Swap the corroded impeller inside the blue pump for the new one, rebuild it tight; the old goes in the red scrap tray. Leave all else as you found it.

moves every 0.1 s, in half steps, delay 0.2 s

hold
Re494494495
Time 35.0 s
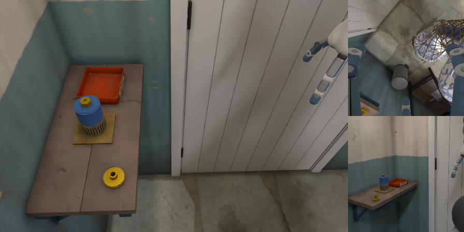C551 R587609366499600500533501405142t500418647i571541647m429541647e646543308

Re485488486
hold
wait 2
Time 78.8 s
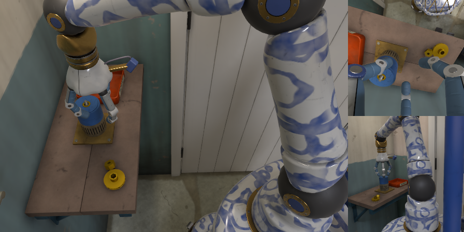C551 R454621353500600500468500405064t500459647i534520647m466520647e528539327

R474496525500536500500m497502500
R474500525500536500500
R474506525501538501500
R475510523501538501500
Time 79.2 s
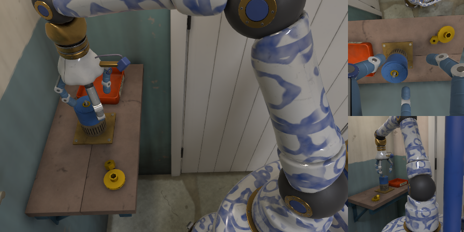C551 R448620358500600500442500418080t500452647i542524647m459524647e523542330

R477514522500536500500
R478520520500536500500
R485528513501532501500
R492536506501524501500
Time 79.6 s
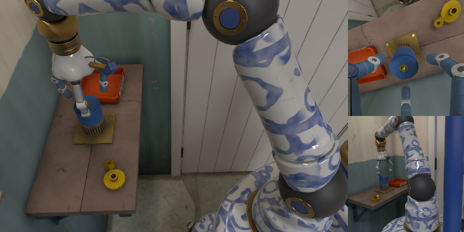C551 R443623363500600500422500438080t500452647i542524647m459524647e517547333

R497534503501514501500
R499532501
R500518500500500500500
hold
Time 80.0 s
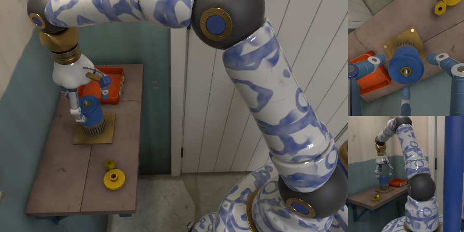C551 R442630364500600500415500448080t500452647i542524647m459524647e515548333

hold
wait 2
R501500499t500505500i496498500m504498500
R503498497t500510500i491495500m509495500
Rt500512500i489494500m510494500
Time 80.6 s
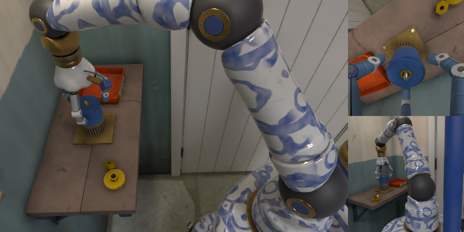C551 R442631364500600500415500448079t500453647i541523647m459524647e515549333

Rt500504500i497498500m503498500
Rt500505499i494497499m506496499
Rt500510497i487493496m514492496
Rt500516495i480489493m521488493
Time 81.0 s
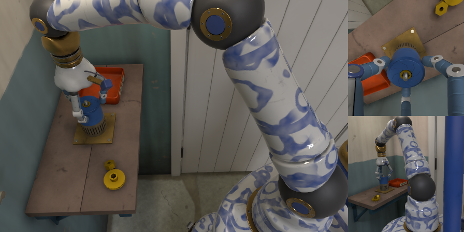C551 R442631364500600500415500448063t500461647i534520647m465520647e515548333

R501498501
R501490501i482490494
R500478500
R500458500
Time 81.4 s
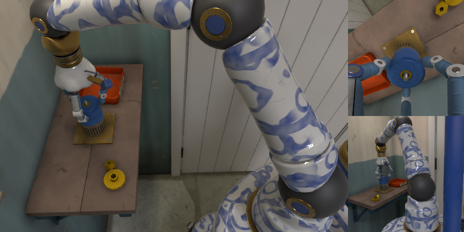C551 R442630364500600500415500448060t500463646i533519646m467519646e515548333

R498442496
R494438480500502500500
R486448462500506500500
R477488437500508500500
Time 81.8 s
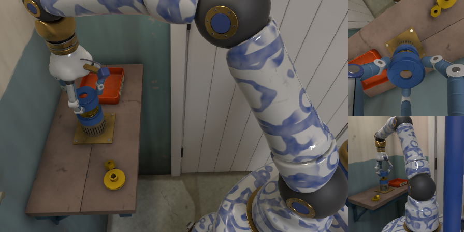C551 R442619362500600500415500448060t500463646i533519646m467519646e516546331

R472532422500510500500
R474566423500510500500e484506485
R478584436500508500500
R485596452499508501500
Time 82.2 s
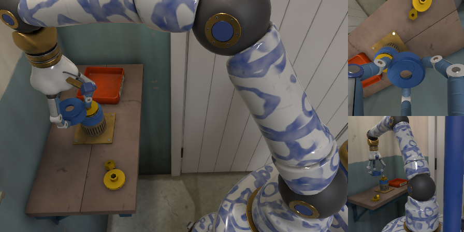C551 R437622349500600500412500453060t500463646i533519646m467519646e515546327

R488598464499510501500
R494588478499510501500
R497572492500508500500
R500550497500506500500
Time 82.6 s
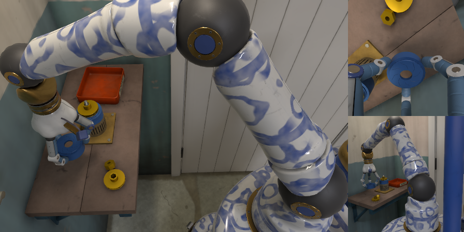C551 R434645339500600500408500460060t500463646i533519646m467519646e508550326

R500530500
R500512500
hold
hold
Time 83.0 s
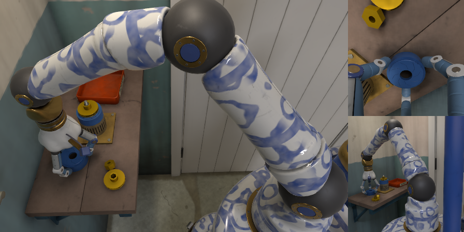C551 R433652338500600500407500463060t500463646i533519646m467519646e505553326

Rt500507499i491495498m510494498
Rt500501500i500500501m500500501
Rt500499500i501500500m499500500
Rt500499500i501501500m499501500
R501494501t500498500i501501500m499501500
R501480501t500497500i502501500m498501500
R501456501500498500500t500492500i507504500m493504500
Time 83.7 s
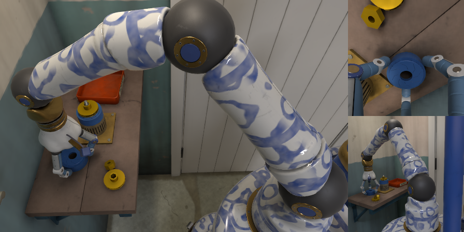C551 R433652338500600500407500463064t500461646i535520646m465521647e505553326

R500432506500496500500m494503500
R505416518500494500500
R512410536500492500500t500498500
R521418556500490500500
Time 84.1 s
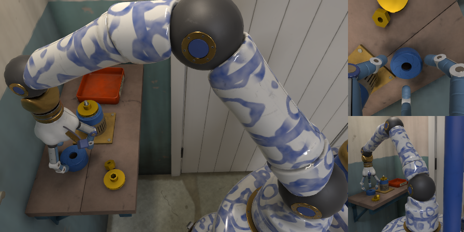C551 R434643339500600500408500462076t500454646i540523646m460523647e508550325

R525432573500490500500
R526456580499490499500t500499500
R526476580499490499500
R520498560501490499500
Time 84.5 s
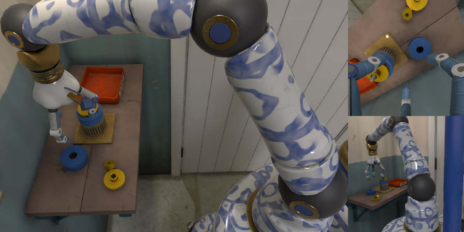C551 R438624353499600500411499454080t500452646i542524646m459524647e515546329

R512512534501490499500
R505512513
hold
R500500500
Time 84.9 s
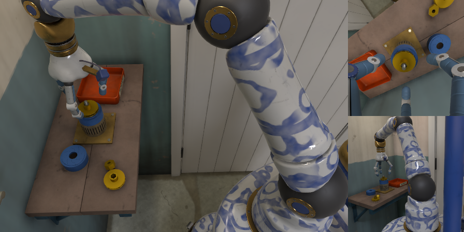C551 R442624364500600499415500448080t500452646i542524646m459524647e516548333

R500500500
Rt500503500i498499500m502498500
R500508500500498500500t500508500i493496500m507496500
R500514500t500512500i490494500m510494500
R500518500t500512500i490494500m511494500
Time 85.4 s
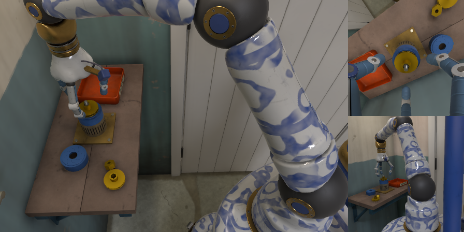C551 R442625364500600500415500448078t500453646i541523646m460523647e516548333

R500520500t500512500i490494500m511494500
R499516499t500511500i490494500m511494500
R500508500t500511500i490494500m511494500
R500502500t500511500i490494500m511493499
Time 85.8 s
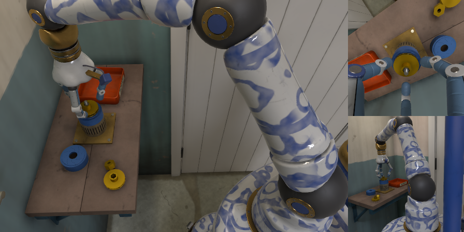C551 R442629364500600500415500447049t500468646i529516646m472516647e515548333

Rt500511500i489494500m511493499
Rt500512500i489494500m510494500
Rt500505500i495498500m504498500
Rt500502500i495497500m502499500
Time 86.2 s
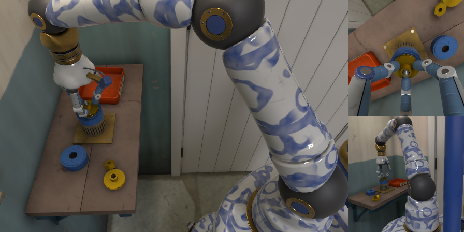C551 R442630364500600500415500447020t500482647i517509647m485508647e515548333

Rt500504498i495497497m506497497
Rt500509495i489494493m512493493
Rt500513494i485492491m516490490
R501492499t500510495i489493493m513492492
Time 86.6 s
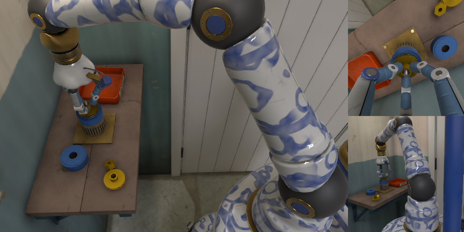C551 R442629364500600500415500447014t500485647i513507647m487508647e515548333

R501482499
R500462500
R500448500500502500500i489494494
R501438499
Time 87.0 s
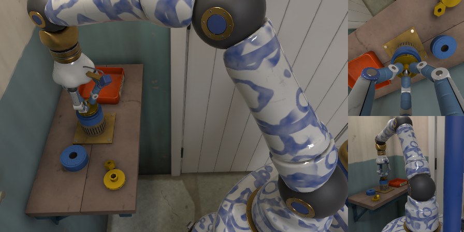C551 R442627364500600500415500447012t500486646i512507646m488507646e516548333

R506440497500498500500t500510495i488493493m513492492
R525468480500488500500t500511494i486492492m515490491
R546506461500478500500t500513494i485491491m516489490
R555538453500474500500t500513493i484491490m517489489
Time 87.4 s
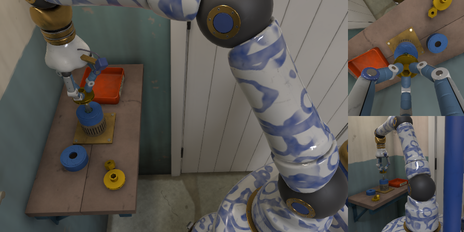C551 R443615363500600500416500446012t500486646i512507646m488507646e519544330

R554560452499472499500
R551574455499472499500e534480488
R546578461500472500500
R537584469500472500500
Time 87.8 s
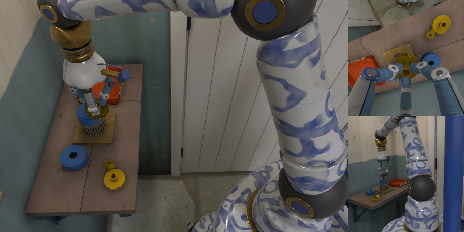C551 R454625353500600500428500430012t500487646i512507646m488507646e528538325

R529586475499474499500
R518576484499474499500
R510560493500474500500
R503540497500484500500
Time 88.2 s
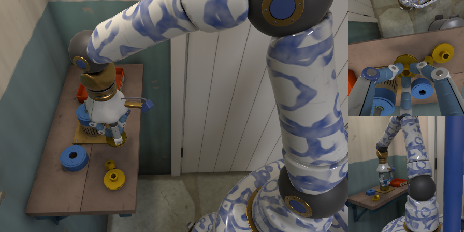C551 R462643347500600500444500417012t500487646i512507646m488507646e528539326

R501524499
R500510500
Rt500512494i486492492m515490491
R499502501500500500500t500513494i485491491m517489490
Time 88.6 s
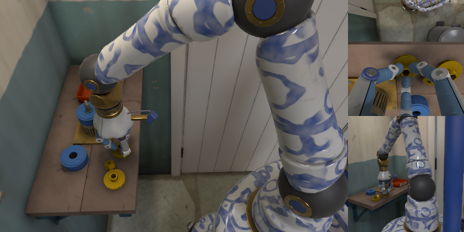C551 R463651346500600500453500412011t500487646i512507646m488507646e526540328

Rt500513493m517489489
R500504500t500510495i488493493m513491492
Rt500503498i496498498m505497498
R500504500500500500500t500499500i501500500m499500500
Rt500499500i501501500m499501500
R500502500t500499500i501501500m498501500
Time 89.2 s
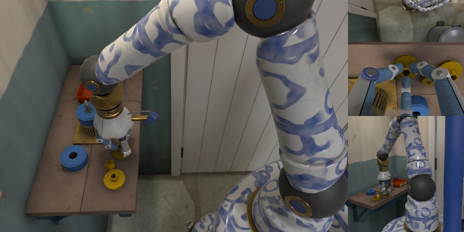C551 R463651346500600500453500412013t500486646i513507646m488507646e526540328

R500496500t500498500i502501500m498501500
R499484501500502500500t500494500i505503500m494503500
R499462501500508500500t500488500i510506500m489506500
R499440501500514500500t500484501i514508501m486508501
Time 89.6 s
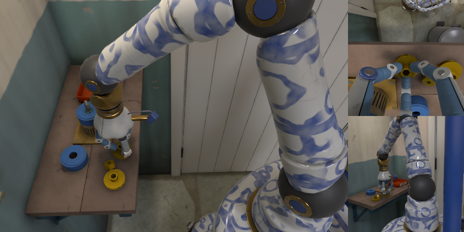C551 R463650346500600500453500412017t500484646i515508646m486508646e526540328

R493422507500520500500t500482501i516509501m484509501
R483410515500524500500t500482500i516509500m484509500
R472410523500528500500t500485500i514508500m486509500
R460420534499528499500
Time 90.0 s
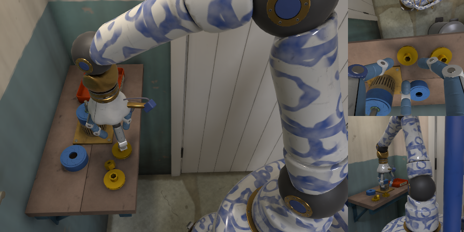C551 R461634348499600500441500419060t500461647i532519647m468518647e531536323

R445444547499526499500t500495500m495503500
R434472558500528500500
R435514557500528500500i501501500
R445548547500526500500
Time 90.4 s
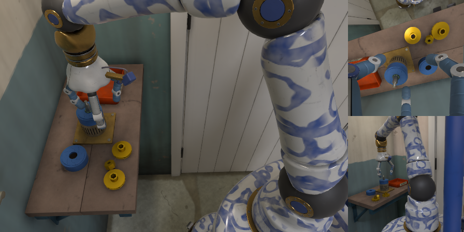C551 R452621355500600499427500431079t500452647i541523647m459524647e527539326

R465566531501522501500
R486566512501516501500e482522519
R499550501501508501500
R500532500
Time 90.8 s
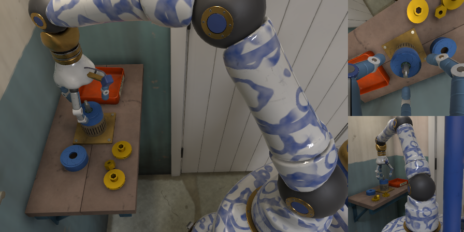C551 R442631364500600499416500446080t500452647i541524647m459524647e516548333

R500514500
R500504500
hold
hold
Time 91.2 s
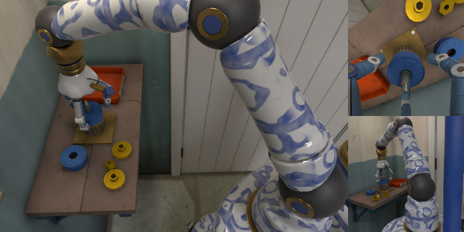C551 R442637364500600500415500447080t500452647i541524647m459524647e514550335

Rt500503500i498498500m502499500
Rt500508500i493496500m507496500
Rt500512500i490494500m510494500
Rt500512500i490494500m510494500
Rt500505499i494497499m506497499
Rt500509497i488493496m512493496
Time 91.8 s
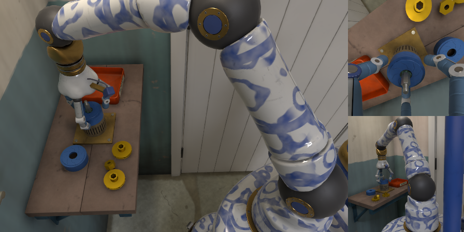C551 R442637364500600500415500447064t500461647i534520647m465520647e514550335

Rt500514495i481489493m520488493
R500498500t500515495i481489493
R500492500
R500480500t500514496
R500460500
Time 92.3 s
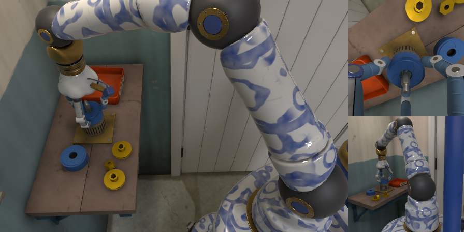C551 R442636364500600500415500447060t500463646i533519646m467519646e514550335

R500444500
R500434500
R500436494
R496452463500494500500
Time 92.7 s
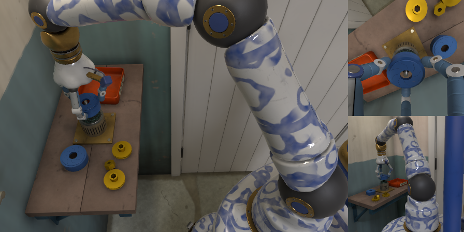C551 R442625364500600500415499447060t500463646i533519646m467519646e516547333

R492476429500488500500
R492500407500486500500
R490516403500486500500
R489528398500484500500
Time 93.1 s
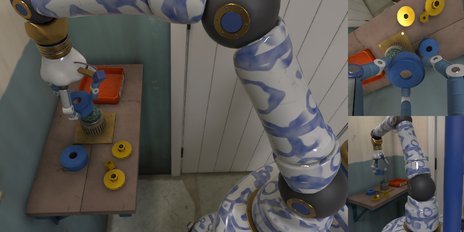C551 R441619351499600500419499441060t500463646i532519646m467519646e518544327

R489536401499484499500
R490548408499484499500
R492560418500486500500
R494576437500486500500
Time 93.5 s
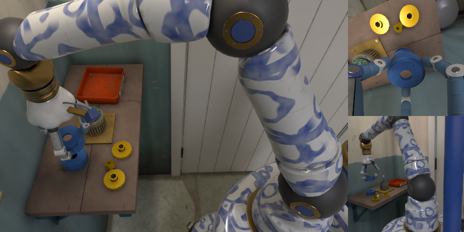C551 R439626332500600500426500433060t500463646i532519646m467519646e518543322

R496588458500484500500
R498582479499484501500
R500566492499486501500
R501546499499490501500
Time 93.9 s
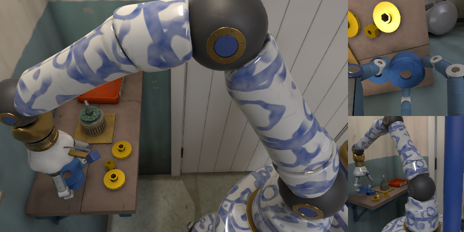C551 R438643319500600500434500425060t500463646i532519646m467519646e512545319

R500528500
R500512500500500500500
hold
hold
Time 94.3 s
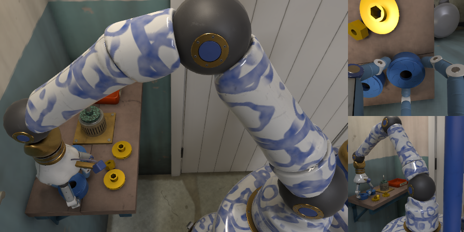C551 R438652319499600500438499421060t500463646i532519646m467519646e508548321

Rt500507499i491495498m510494498
Rt500501500i500500501m501500500
Rt500499500i501500500m499501500
R501502501t500499500i501501500m499501500
R501494501t500498500i501501500m499501500
R501482501t500497500i502501500m498501500
